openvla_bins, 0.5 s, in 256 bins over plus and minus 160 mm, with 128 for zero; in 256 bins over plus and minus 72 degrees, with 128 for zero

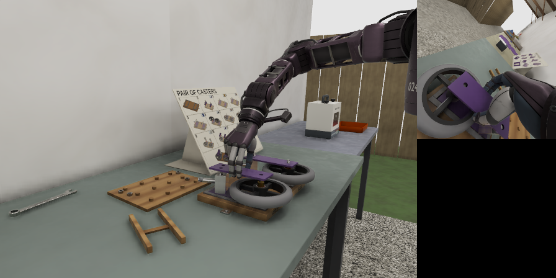R 81 75 697, -6 97 22, -55 15 -82, 45, tips 13 9 105, 20 67 105, 6 67 105, -8 35 48, -18 35 43. Base. Camera 307, 1 -98 -21

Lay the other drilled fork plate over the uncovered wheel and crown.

127 128 130 128 128 128 96 128 128 128 128 128 128 128 128 128 128 128 128 128 128 128 128 128 128
